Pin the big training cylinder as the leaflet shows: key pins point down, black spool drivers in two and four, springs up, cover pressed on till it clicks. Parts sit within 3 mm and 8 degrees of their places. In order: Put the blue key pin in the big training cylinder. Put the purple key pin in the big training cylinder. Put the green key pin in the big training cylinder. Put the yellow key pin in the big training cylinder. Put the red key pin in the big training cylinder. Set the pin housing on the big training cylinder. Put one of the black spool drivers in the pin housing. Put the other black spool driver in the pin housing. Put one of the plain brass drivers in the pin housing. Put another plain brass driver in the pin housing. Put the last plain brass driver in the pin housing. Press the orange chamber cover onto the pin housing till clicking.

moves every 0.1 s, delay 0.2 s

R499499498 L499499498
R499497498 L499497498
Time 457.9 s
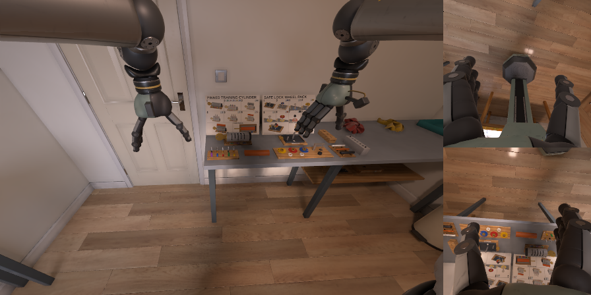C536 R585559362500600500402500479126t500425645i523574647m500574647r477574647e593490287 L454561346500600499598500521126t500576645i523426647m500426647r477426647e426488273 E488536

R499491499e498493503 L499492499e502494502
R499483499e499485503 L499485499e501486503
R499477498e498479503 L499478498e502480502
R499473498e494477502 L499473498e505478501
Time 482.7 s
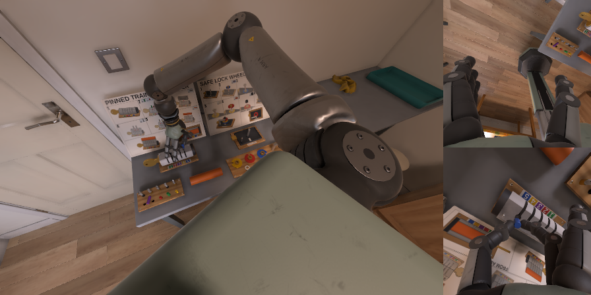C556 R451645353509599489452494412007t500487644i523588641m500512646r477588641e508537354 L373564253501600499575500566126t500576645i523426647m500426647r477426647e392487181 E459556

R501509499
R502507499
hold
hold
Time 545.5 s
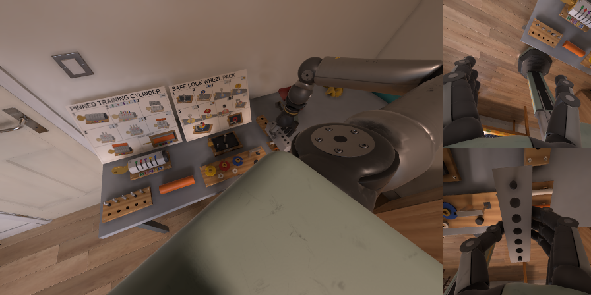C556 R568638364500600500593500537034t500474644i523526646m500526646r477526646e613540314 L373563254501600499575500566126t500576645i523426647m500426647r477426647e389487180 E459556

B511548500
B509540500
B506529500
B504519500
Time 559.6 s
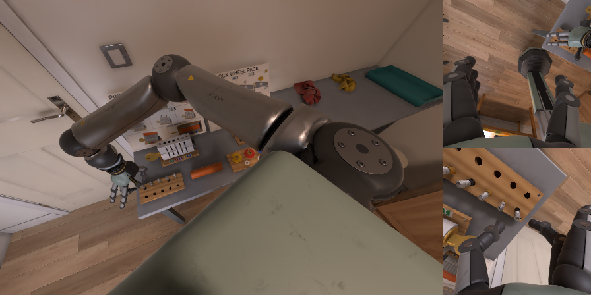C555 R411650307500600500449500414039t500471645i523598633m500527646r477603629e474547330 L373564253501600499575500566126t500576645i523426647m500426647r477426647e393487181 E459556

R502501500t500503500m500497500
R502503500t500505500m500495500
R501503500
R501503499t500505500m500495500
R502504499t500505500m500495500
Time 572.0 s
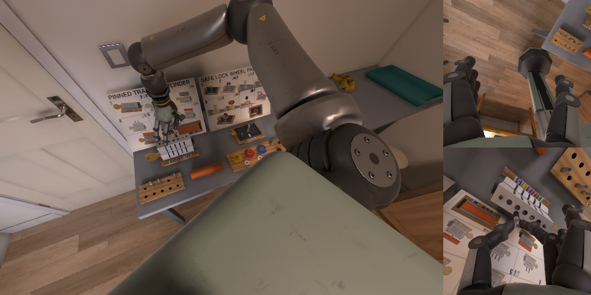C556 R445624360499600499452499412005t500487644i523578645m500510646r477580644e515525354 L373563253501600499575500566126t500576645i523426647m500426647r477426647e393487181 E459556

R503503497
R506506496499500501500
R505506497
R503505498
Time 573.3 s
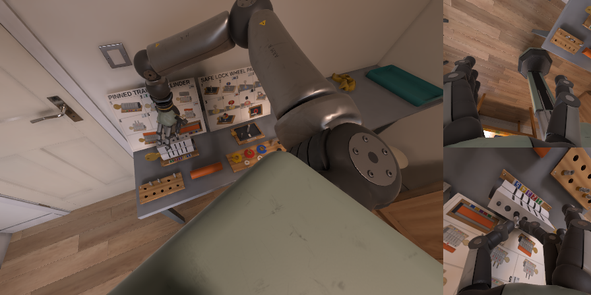C556 R446629358498600499452498412005t500487644i523578645m500510646r477578645e516528355 L373563253501600499575500566126t500576645i523426647m500426647r477426647e393487181 E459556

R501513500
R501508500
hold
hold
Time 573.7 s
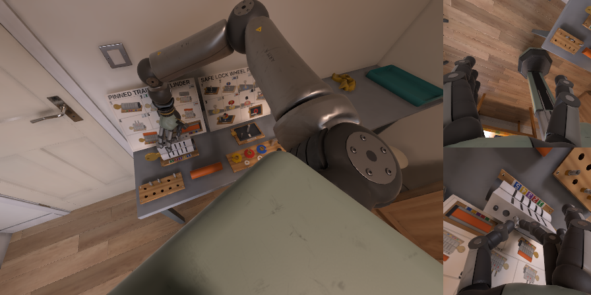C556 R446635358498600498452498412005t500487644i523578645m500510646r477578645e515532356 L373563253501600499575500566126t500576645i523426647m500426647r477426647e393487181 E459556

R502499499
Rt500507498m500489496
Rt500502499m500496499
R501498500t500499500m500500499
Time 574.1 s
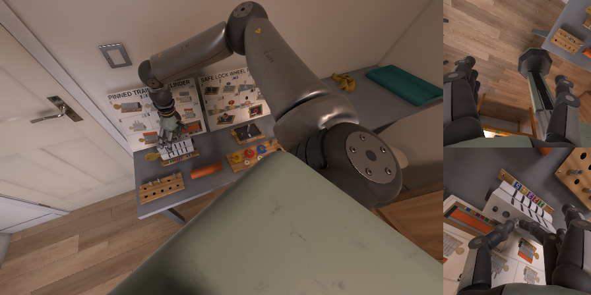C556 R446635358498600499452498412005t500487644i523578645m500510646r477578645e515532356 L373563253501600499575500566126t500576645i523426647m500426647r477426647e393487181 E459556

Rm500500499
Rt500499500m500501500
Rm500501500
Rt500497500m500503500
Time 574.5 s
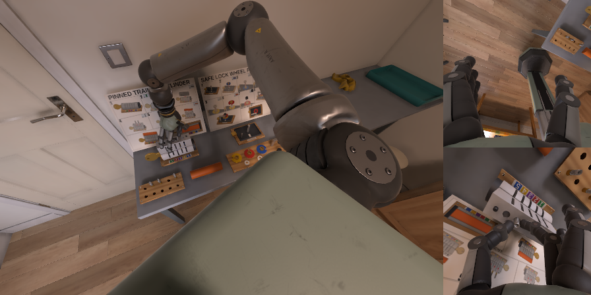C556 R446635358498600499452498412009t500485644i523578645m500512646r477578645e515531356 L373563253501600499575500566126t500576645i523426647m500426647r477426647e393487181 E459556

R501498499t500495500i500508496m500505500r500508496
R501497499i500515491m500505500r500514492e499496499
R501491499i500516490r500514492
R499485497i500515490m500502500r500513491
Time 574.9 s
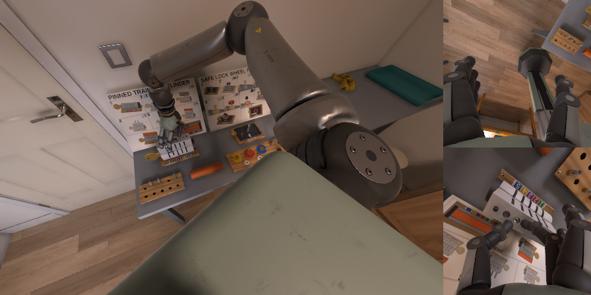C556 R446635358498600499452498412015t500482645i523582643m500515646r477582643e515531355 L373563253501600499575500566126t500576645i523426647m500426647r477426647e393487181 E459556

R493485486i500511492r500511492
R486488472i500507495r500509493
R480492461
R476497456501501499500i500502498e469499487
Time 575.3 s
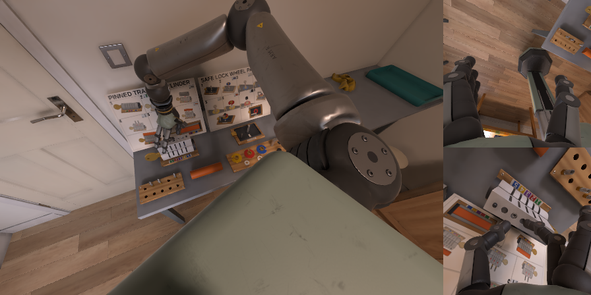C556 R444630354498600499452498412020t500480645i523600632m500518646r477598633e512528354 L373564253501600499575500566126t500576645i523426647m500426647r477426647e392487181 E459556

R475500453e465500484
R475500453501501500500r500501499e466501483
R475499453501501500500
R476501454500501500500
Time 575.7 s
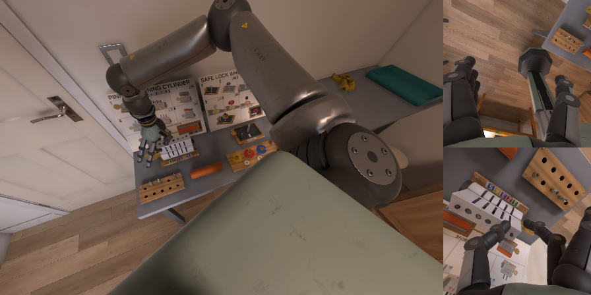C555 R433628335499600500452499413020t500480645i523602629m500518646r477602630e499527348 L373564253501600499575500566126t500576645i523426647m500426647r477426647e393487181 E459556

R477510457500501500500
R480520462500501500500
R487533473500501500500
R493542485e481527488
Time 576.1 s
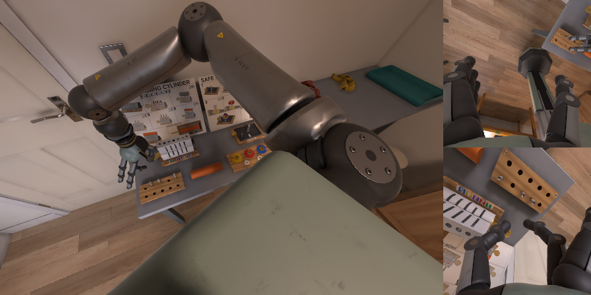C555 R422632316500600501450500413020t500480645i523603629m500518646r477602629e484532339 L373564253501600499575500566126t500576645i523426647m500426647r477426647e393487181 E459556

R498537494e489522493
R501526499
R503514501
hold
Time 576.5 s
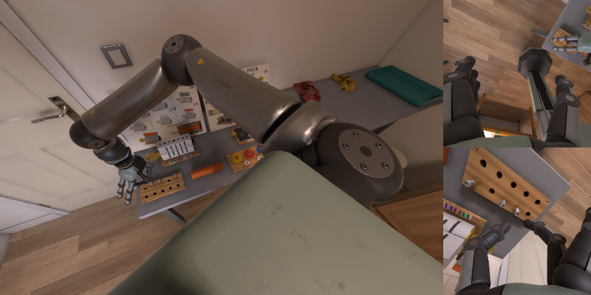C555 R419648310500600501449501414020t500480645i523603629m500518646r477602629e479542335 L373564253501600499575500566126t500576645i523426647m500426647r477426647e393487181 E459556

hold
hold
R501505500
R501512500
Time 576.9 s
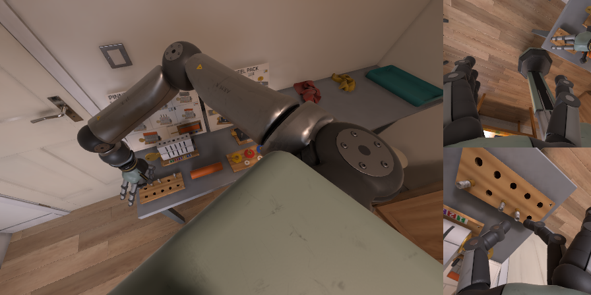C555 R419650310500600501449500414020t500480645i523603629m500518646r477602629e479543335 L373564253501600499575500566126t500576645i523426647m500426647r477426647e393487181 E459556

R501513500
R501510500t500501500m500499500
R501506500t500504500m500496500
hold
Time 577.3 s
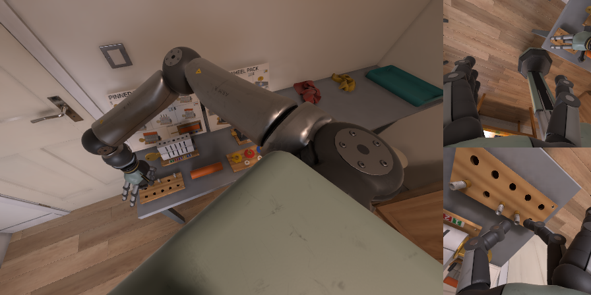C555 R419655310500600500449500414020t500480645i523603629m500518646r477602629e478546335 L373564253501600499575500566126t500576645i523426647m500426647r477426647e393487181 E459556

R502500500t500504500m500496500
Rt500504500m500496500
Rt500504500m500496500
Rt500504500m500496500
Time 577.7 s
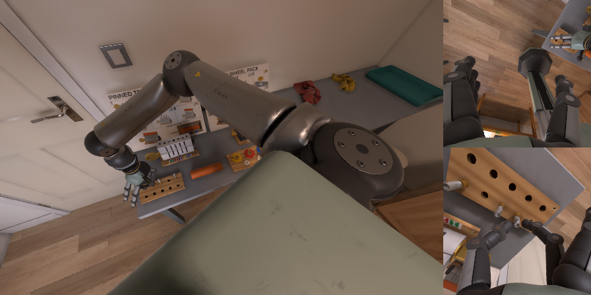C555 R419656310500600501449500414012t500484645i523603629m500514646r477602629e478547335 L373564253501600499575500566126t500576645i523426647m500426647r477426647e393487181 E459556

Rt500502499i500499501m500496498r500499501
R501497499t500505498i500496504m500490496r500495504
R501490499t500509496i500494505m500485493r500494505
R501482500i500494505r500494505
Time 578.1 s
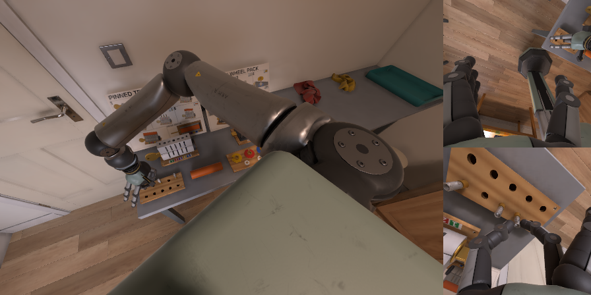C555 R419656310500600501449500414007t500486645i523602629m500511646r477602630e478547335 L373564253501600499575500566126t500576645i523426647m500426647r477426647e393487181 E459556

R502471500t500510496i500494505m500486494r500494505
R502460500i500494505r500494505
R502453501i500493505r500493505e506469501
R502450504r500493504
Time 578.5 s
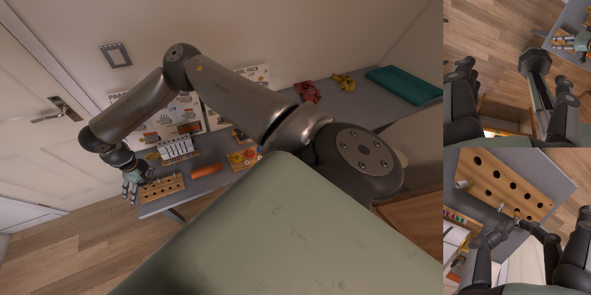C555 R419646310499600501450500414005t500487644i523596635m500510646r477595636e480539336 L373564253501600499575500566126t500576645i523426647m500426647r477426647e393487181 E459556

R505453514
R507460526500499500500i500496502r500495503
R511474538i500495503r500493504
R513487546499499500500
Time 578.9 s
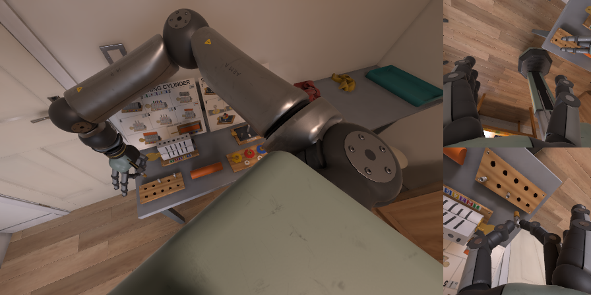C555 R420626314499600501450500414005t500487644i523589640m500510646r477587641e487527339 L373564253501600499575500566126t500576645i523426647m500426647r477426647e393487181 E459556

R514496550499499500500i500495502r500497502
R513499551500499500500i500497501r500498501e518497511
R513499549500499500500i500497501r500499500
R513499546i500496502r500500499
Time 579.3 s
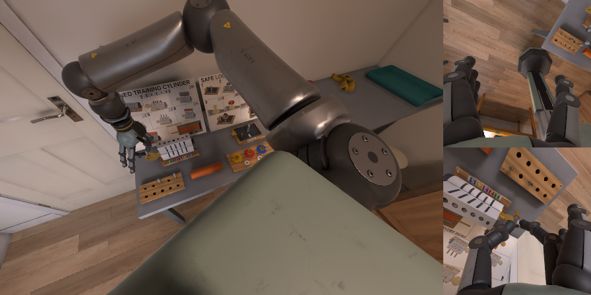C556 R425621334499600500451499413005t500487644i523583643m500510646r477581644e496524345 L373564253501600499575500566126t500576645i523426647m500426647r477426647e393487181 E459556

R510504534501499500500i500496502r500499500
R507508522r500498501
R504507509
R502502502500500501500
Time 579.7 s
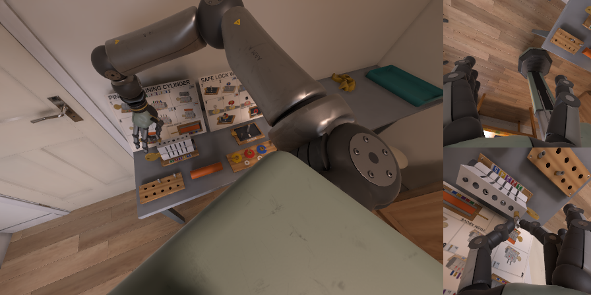C556 R429622352499600500453499412005t500487644i523579645m500510646r477580644e500526348 L373564253501600499575500566126t500576645i523426647m500426647r477426647e393487181 E459556

hold
hold
hold
hold
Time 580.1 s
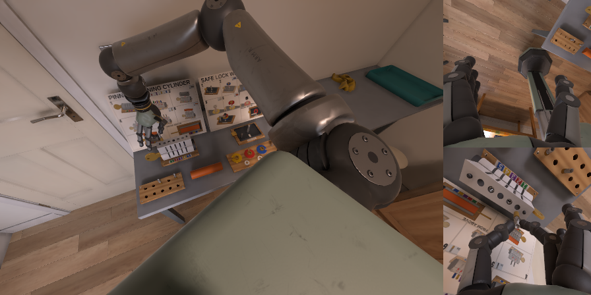C556 R429624353498600500453499412005t500487644i523578645m500510646r477578645e501526348 L373564253501600499575500566126t500576645i523426647m500426647r477426647e393487181 E459556

R504503498499500501500
R506506496
R506507496499500501500
R504506498499500501500
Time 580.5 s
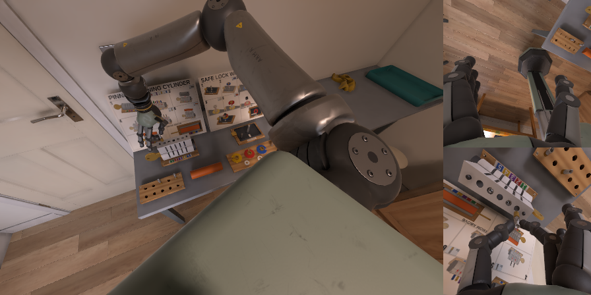C556 R430625353498600499453498412005t500487644i523578645m500510646r477578645e502527349 L373564253501600499575500566126t500576645i523426647m500426647r477426647e393487181 E459556

R503506499
R501505499
R501503500
hold
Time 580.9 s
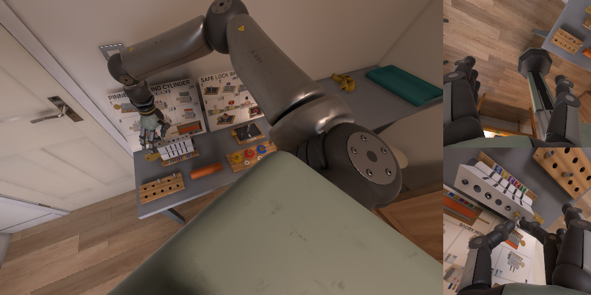C556 R431628352497600498453497412005t500487644i523578645m500510646r477578645e503529350 L373564253501600499575500566126t500576645i523426647m500426647r477426647e393487181 E459556

hold
hold
R501506499
R501513499
R501516499
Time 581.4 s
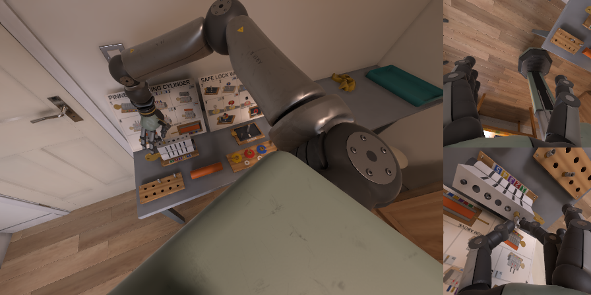C556 R431629352497600498453497412005t500487644i523578645m500510646r477578645e502530350 L373564253501600499575500566126t500576645i523426647m500426647r477426647e393487181 E459556

R501514500
R502508500
hold
hold
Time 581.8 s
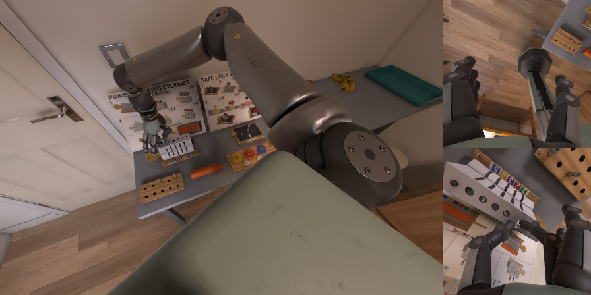C556 R431635352497600498453497412005t500487644i523578645m500510646r477578645e502533350 L373564253501600499575500566126t500576645i523426647m500426647r477426647e393487181 E459556

hold
Rt500507497m500489495
R501498500t500502499m500496499
Rt500499500m500501500
hold
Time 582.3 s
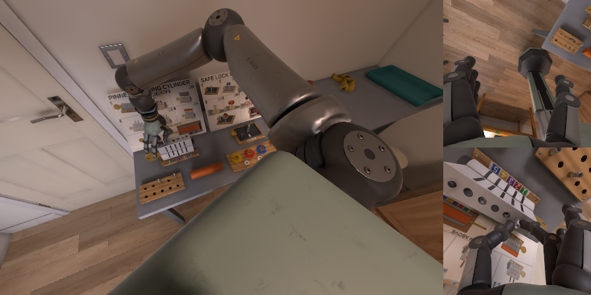C556 R431635352497600498453497412005t500487644i523578645m500511646r477578645e502533351 L373564253501600499575500566126t500576645i523426647m500426647r477426647e393487181 E459556

Rt500499500
Rt500499500m500500499
R501498499t500497500m500503500
R501497499t500494500i500508496m500506500r500508496
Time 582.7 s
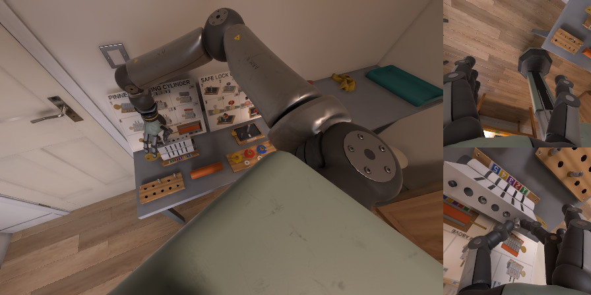C556 R431635352497600498453497412009t500486644i523578645m500512646r477578645e502533350 L373564253501600499575500566126t500576645i523426647m500426647r477426647e393487181 E459556

R501491500t500495500i500514492r500514492
R501486498i500514492r500514492e500491498
R500485486i500513491r500513491e497489496
R499487472i500512491r500512491
